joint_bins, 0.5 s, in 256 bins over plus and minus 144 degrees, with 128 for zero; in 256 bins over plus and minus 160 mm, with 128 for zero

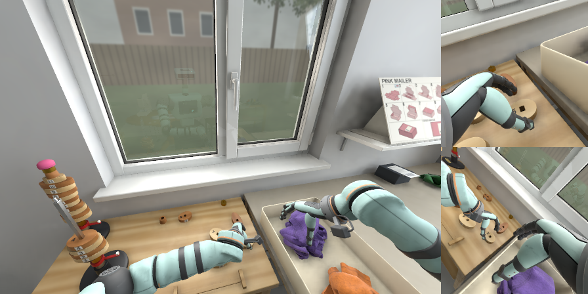R joints 39 60 -15 121 100 -93 53, 462 -200 221, -10 18 -98, 87 50 0, 77, tips 12 -5 105, 18 84 105, 4 84 105. L joints 55 17 -61 87 32 -79 127, 538 -76 48, 14 -49 -86, -96 -28 1, 60, tips 13 -3 105, 17 -75 105, 3 -75 105. Torso joints 232. Base. Head 3 18. Camera 164 3 628, 90 5 -43, 5 -100 -1

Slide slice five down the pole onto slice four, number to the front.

128 128 128 128 128 128 128 243 128 128 128 128 128 128 128 128 128 128 128 128 126 127 130 127 190 128 128 128 128 128 128 128 128 128 128 128 128 128 128 128
